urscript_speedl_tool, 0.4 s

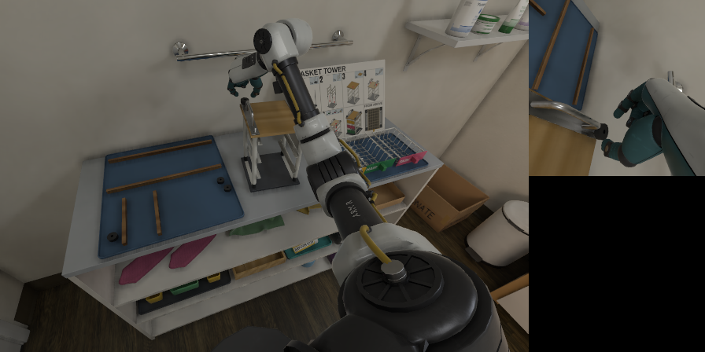R -42 343 662, -1 87 50, -100 -2 1, 20, tips 15 23 124, 15 72 125, 6 43 74, -10 41 66, -22 39 59. Base. Head -43 43. Camera 627, 3 72 70, 100 -4 0

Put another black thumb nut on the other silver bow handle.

speedl(in_tool([0.001, 0.009, -0.017, 0.00, -0.01, -0.05]), a=5)
rq_move(196)
set_thumb([0.000, -0.002, 0.000])
set_index([0.000, 0.003, 0.000])
set_middle([0.000, 0.000, 0.000])
set_ring([0.000, 0.000, 0.000])
set_little([0.000, 0.000, 0.000])
set_base([0.000, 0.000, 0.000])
set_head([0.00, 0.00])
